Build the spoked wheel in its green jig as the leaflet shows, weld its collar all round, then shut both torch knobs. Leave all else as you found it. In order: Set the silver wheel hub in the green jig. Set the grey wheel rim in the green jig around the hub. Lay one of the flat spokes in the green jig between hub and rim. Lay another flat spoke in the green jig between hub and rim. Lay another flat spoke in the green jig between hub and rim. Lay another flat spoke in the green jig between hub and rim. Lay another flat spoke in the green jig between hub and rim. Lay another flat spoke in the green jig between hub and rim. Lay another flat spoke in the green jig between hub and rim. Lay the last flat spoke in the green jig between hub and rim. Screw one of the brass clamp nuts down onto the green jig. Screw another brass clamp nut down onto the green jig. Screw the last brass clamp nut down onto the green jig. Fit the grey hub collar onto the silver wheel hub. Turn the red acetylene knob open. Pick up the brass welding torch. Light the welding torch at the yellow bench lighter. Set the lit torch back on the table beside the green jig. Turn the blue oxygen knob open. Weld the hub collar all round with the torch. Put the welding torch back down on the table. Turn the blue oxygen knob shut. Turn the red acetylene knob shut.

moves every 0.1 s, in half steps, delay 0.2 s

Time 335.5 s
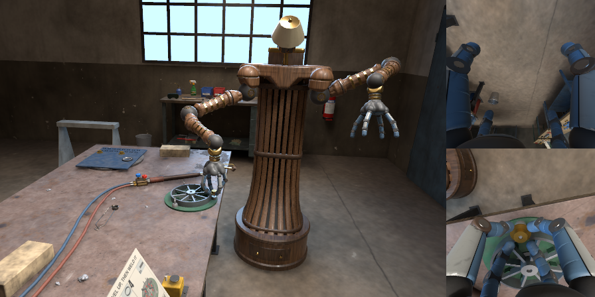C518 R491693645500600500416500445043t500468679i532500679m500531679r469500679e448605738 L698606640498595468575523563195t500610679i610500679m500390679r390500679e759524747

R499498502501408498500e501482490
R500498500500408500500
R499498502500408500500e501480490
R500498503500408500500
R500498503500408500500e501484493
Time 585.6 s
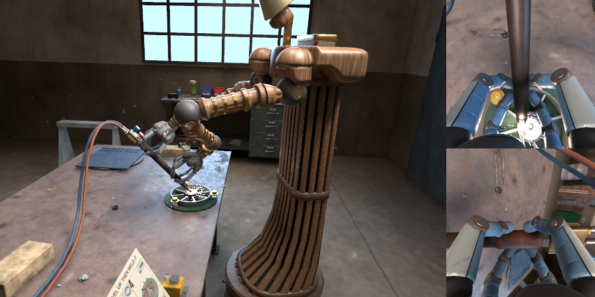C518 R402631636426567495448447567044t500468677i527493676m494531676r469506676e467602741 L438671640427568496448448568035t500530677i524494676m505475676r473505675e467567559

R507490501t497526485 L506498500t503476486
R507490501t497526485 L506500500t503476486
R507490501t497526485 L506500500t503476486
R507490501t497526485 L506498500t503476486
R507490501t497526485 L506498500t503476486
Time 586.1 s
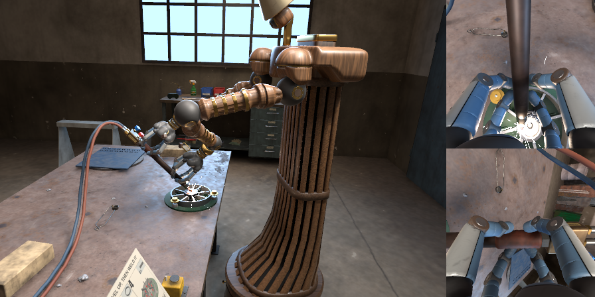C518 R403631637426567495448447567044t500468677i527493676m494531676r469506676e468602741 L439671640427568496448448568035t500530677i524494676m505475676r473505675e467567559

R506492502t497526485 L506500500t503476486
R506492502t497526485 L506500500t503476486
R507490501t497526485 L506498500t503476486
R507490501t497526485 L504498501t503476486
R506490502t497526485 Lt503476486
